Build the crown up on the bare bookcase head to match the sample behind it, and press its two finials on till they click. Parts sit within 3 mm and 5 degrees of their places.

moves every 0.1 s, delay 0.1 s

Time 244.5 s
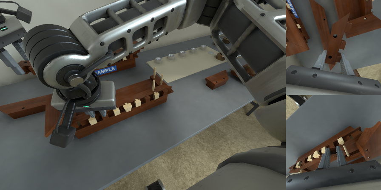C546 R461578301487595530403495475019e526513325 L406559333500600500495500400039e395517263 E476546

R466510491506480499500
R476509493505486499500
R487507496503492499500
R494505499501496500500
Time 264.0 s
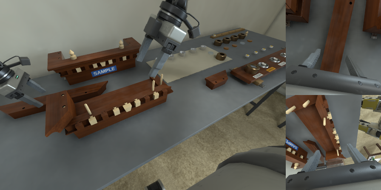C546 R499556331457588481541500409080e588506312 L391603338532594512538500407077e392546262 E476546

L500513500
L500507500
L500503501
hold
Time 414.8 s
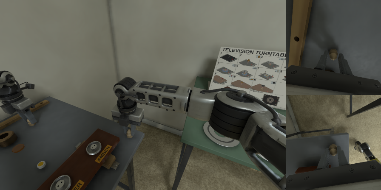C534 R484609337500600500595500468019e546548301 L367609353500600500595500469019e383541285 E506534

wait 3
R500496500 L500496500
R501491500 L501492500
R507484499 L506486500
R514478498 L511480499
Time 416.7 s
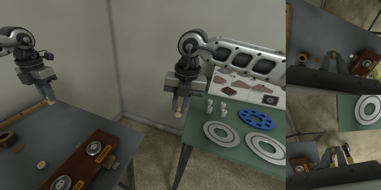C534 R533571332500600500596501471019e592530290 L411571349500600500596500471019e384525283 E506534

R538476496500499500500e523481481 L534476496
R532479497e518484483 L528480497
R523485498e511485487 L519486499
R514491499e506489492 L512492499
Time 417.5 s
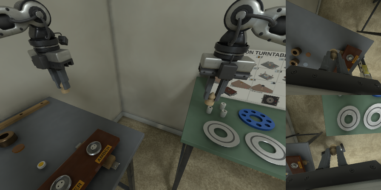C534 R551560330500600500596500472019e601522281 L427560347500600500596500472019e389519287 E506534

hold
B497500500
B492500501
B486500503
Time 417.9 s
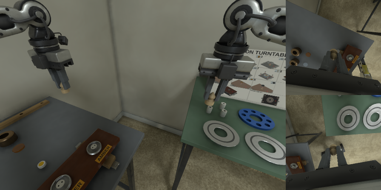C534 R551560330500600500596500472019e601522281 L427560347500600500596500472019e389519287 E506534

B480500504
B475500504
B470500505
B465500506
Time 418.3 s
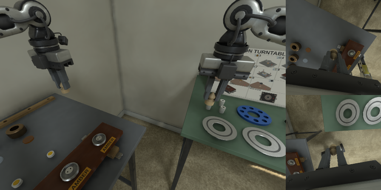C534 R551560330500600500596500472019e601522281 L427560347500600500596500472019e389519287 E506534

B460500507
B455499507
B451499508
B447500509
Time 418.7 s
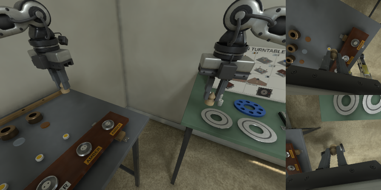C534 R551560330500600500596500472019e601522281 L427560347500600500596500472019e389519287 E506534

B443500510
B440499510
B437499510
B434499511
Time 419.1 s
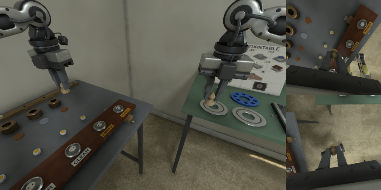C534 R551560330500600500596500472019e601522281 L427560347500600500596500472019e389519287 E506534

B432500512
B431500512
B429499512
B428499512
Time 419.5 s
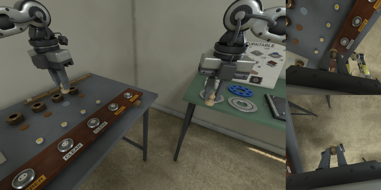C534 R551560330500600500596500472019e601522281 L427560347500600500596500472019e389519287 E506534

B427499512
B427499512
B428499512
B429499512
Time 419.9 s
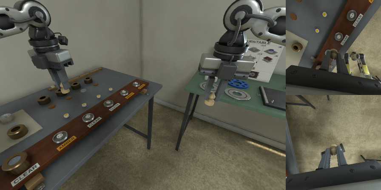C534 R551560330500600500596500472019e601522281 L427560347500600500596500472019e389519287 E506534

B430499512
B431499512
B433500512
B436500511
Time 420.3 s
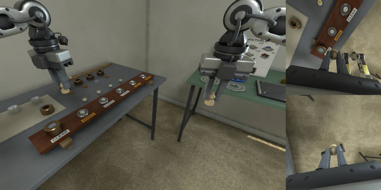C534 R551560330500600500596500472019e601522282 L427560347500600500596500472019e389519287 E506534

B439499510
B442499510
B446500509
B450500508
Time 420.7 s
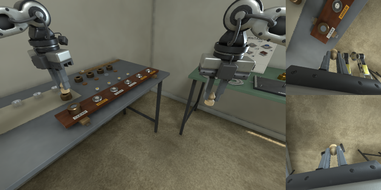C534 R551560330500600500596500472019e601522282 L427560347500600500596500472019e389519287 E506534

B454500508
B458499507
B463499506
B469500505
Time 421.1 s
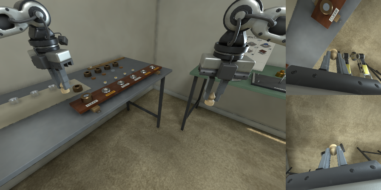C534 R551560330500600500596500472019e601522282 L427560347500600500596500472019e389519287 E506534

B474500505
B479500504
B484500503
B490500501
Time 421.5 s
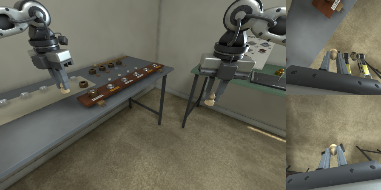C534 R551560330500600500596500472019e601522282 L427560347500600500596500472019e389519287 E506534

B496500501
hold
hold
hold
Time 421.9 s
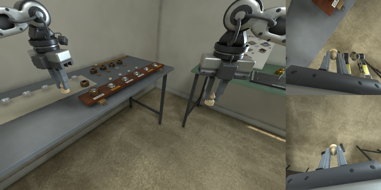C534 R551560330500600500596500472019e601522281 L427560347500600500596500472019e389519287 E506534

hold
B500500501
B503500505
B506500512
B510500519
B513500526
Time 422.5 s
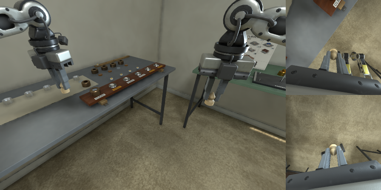C534 R551560330500600500596500472019e601522283 L427560347500600500596500472019e388519287 E506534

L499500500 B517501533
R499500501 B520501539
B523501545
B526501551
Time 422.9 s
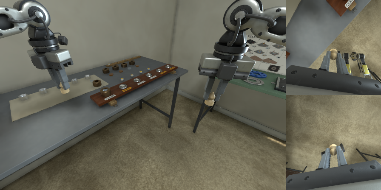C534 R550560330500600500596500472019e600522285 L426560347500600500596500472019e388519286 E506534

B529501557
L499501500 B532502561
B534502566
R499500500 B536502570
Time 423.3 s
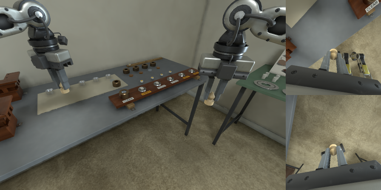C534 R550560330500600500596500472019e599522286 L426560347500600500596500472019e387519286 E506534

B537503574
B539503576
L499500500 B540503579
B541503581
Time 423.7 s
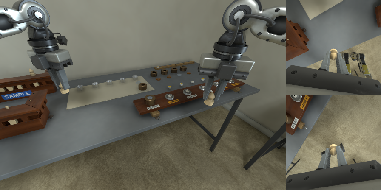C534 R550560330500600500596500472019e599522287 L426560347500600500596500472019e387519286 E506534

B542503582
B542503582
B542503582
B542503582
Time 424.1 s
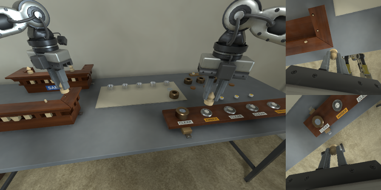C534 R550560330500600500596500472019e599522287 L426560347500600500596500472019e387519285 E506534

B542503581
B541503579
B539503577
B537503574
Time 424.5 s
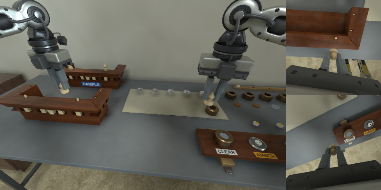C534 R550560330500600500596500472019e599522287 L426560347500600500596500472019e387519285 E506534

B536503571
B534502567
B532502562
B529501557
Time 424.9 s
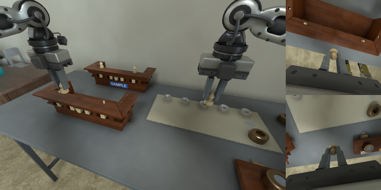C534 R550560330500600500596500472019e600522286 L426560347500600500596500472019e387519286 E506534

B526501552
B523501546
B521501540
L501500500 B518500533
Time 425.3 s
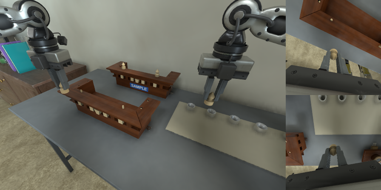C534 R550560330500600500596500472019e600522284 L426560347500600500596500472019e388519286 E506534

R501500500 B514500527
B510500520
B506500513
R501500499 L501500500 B503500506
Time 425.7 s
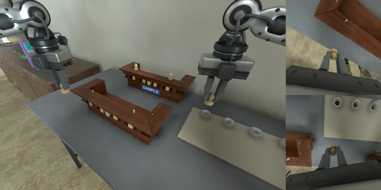C534 R550560330500600500596500472019e601522282 L427560347500600500596500472019e389519287 E506534

hold
hold
hold
hold
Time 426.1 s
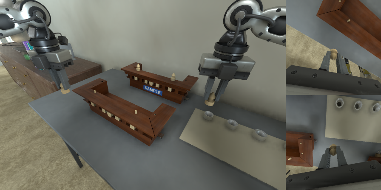C534 R551560330500600500596500472019e601522281 L427560347500600500596500472019e389519287 E506534

L502501503
L505503508
L509506515
L513509521
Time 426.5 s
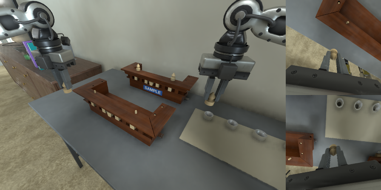C534 R551560330500600500596500472019e601522281 L429561351500600500596500472019e392519290 E506534

L517511526
L519512529500499500500
L520513530
L518513529
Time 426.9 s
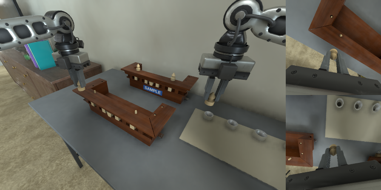C534 R551560330500600500596500472019e601522281 L437567363500600499596499473019e403520300 E506534

L515512524
L511511517
L507508510
L503505505
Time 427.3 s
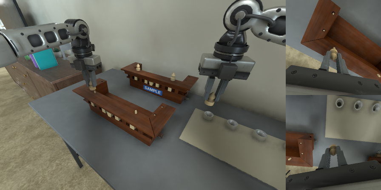C534 R551560330500600500596500472019e601522281 L442571371500600500596500473019e412523305 E506534

L501502502
hold
L500500500
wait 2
L500502499
L499504499499500501500
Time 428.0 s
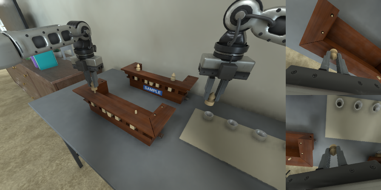C534 R551560330500600500596500472019e601522281 L442572371500600500596500473019e413523306 E506534

L499506500
L500506500
L500505500
L500504500
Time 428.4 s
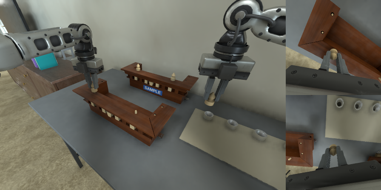C534 R551560330500600500596500472019e601522281 L442574371499600499596500473019e413524306 E506534

L500505500
L500506500
L500506500
L500507500
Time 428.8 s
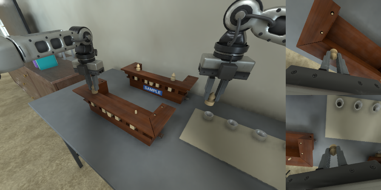C534 R551560330500600500596500472019e601522282 L442576371499600499596500473019e413525306 E506534

L500509500
L500511500
hold
L500501501500500500500
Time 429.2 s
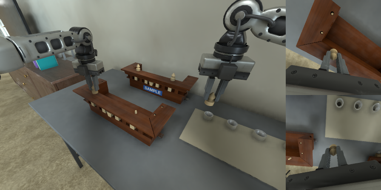C534 R551560330500600500596500472019e601522282 L442576372500600500596500473019e412525306 E506534

hold
L500500500500500500500
hold
hold
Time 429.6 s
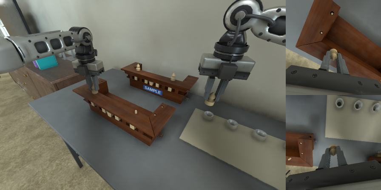C534 R551560330500600500596500472019e601522281 L442576371500600500596500473019e412525306 E506534

hold
L500498500
hold
L500497500
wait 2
L500500500
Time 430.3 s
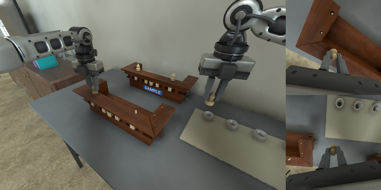C534 R551560330500600500596500472019e601522281 L442576371500600499596500473019e412525306 E506534

hold
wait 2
R495501501 L500500500500500500514
R487502501 L500499500
R476504502 L500495500
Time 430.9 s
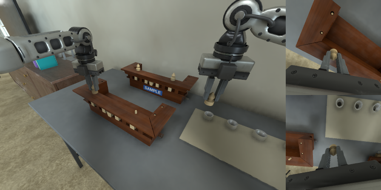C534 R549560330500600500596500472019e600522283 L442576371500600500596500473033e412525306 E506534

R467506504 L500490499500500501500
R459507505 L500484498
R454508505 L500480494
R453508505500499500500 L501480485500502500500
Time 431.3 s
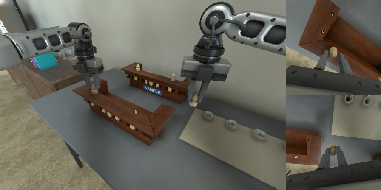C534 R533563332501600500596499472019e588521291 L442571370499600500596500473033e412522305 E506534

R453508505 L501484476500503500500
R452508505 L503490466500504500500
R453508505 L504495458499506500500
R454508505 L503498454499506500500
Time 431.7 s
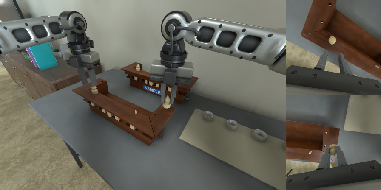C534 R512566334501600500596499473019e571522298 L443565358499600500595501468033e401519298 E506534

R455508505 L503499453499506499500
R462508504 L504500452499506499500
R472508503500499501500 L504500452500506500500e479498479
R483507503 L504500452500506500500e481500480
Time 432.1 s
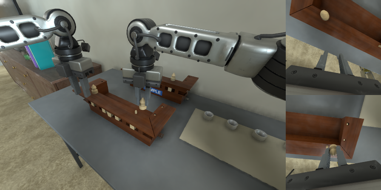C534 R495570336501600500596499473019e555524300 L445564337500600500591500459033e391520289 E506534

R492505502 L504499452499506500500e483502482
R497503501 L504499452499506500500e485502483
L505500453499506500500e486501483
L504500452499506499500
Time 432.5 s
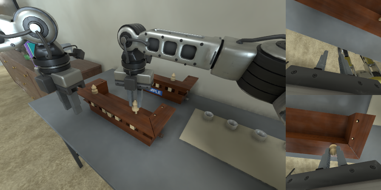C534 R491572337500600500596500474019e553525300 L446564316499600501587501451033e384521281 E506534

L504499453499506499500
L503499458499506500500
L503500464499505500500
L503500475499503500500
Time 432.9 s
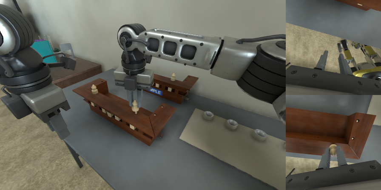C534 R491572337500600500596500474019e553524300 L448564297500600501582501443033e380521275 E506534

L502500484499502500500
L501500492
hold
hold
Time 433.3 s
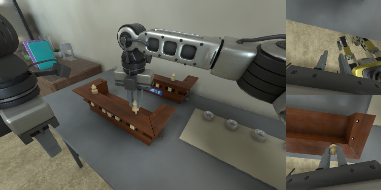C534 R491572337500600500596500474019e553524300 L448564291500600500581500441033e379521275 E506534

hold
R501501499
R501503499499500499500
R501505500498500498500
R500505500
